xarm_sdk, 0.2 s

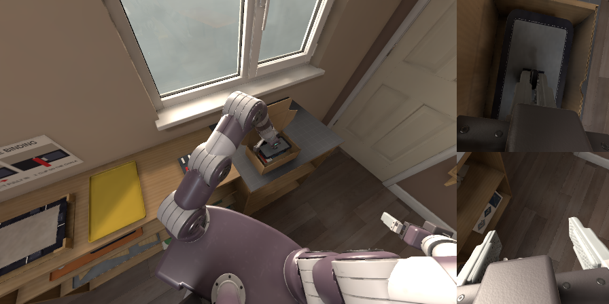R 310 -453 252, 65 -19 -73, -10 -98 16, 94. L 587 -2 113, 38 -32 -87, -63 -77 0, 10. Base. Head 23 54. Camera 9 27 774, 54 23 -81, 39 -92 0
right.set_servo_cartesian([310.1, -453.5, 251.9, 167.8, -41.5, 2.1])
right.set_gripper_position(850)
left.set_servo_cartesian([587.1, -1.7, 112.8, 179.8, -30.0, -39.2])
left.set_gripper_position(88)
base.move(0.0, 0.0, 0.0)
head.move(22.9, 54.3)

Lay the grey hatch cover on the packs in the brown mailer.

right.set_servo_cartesian([310.0, -453.6, 251.9, 167.8, -41.5, 2.1])
left.set_servo_cartesian([593.2, 1.9, 71.6, 180.0, -30.2, -39.2])
left.set_gripper_position(86)
base.move(0.0, 0.2, 0.0)
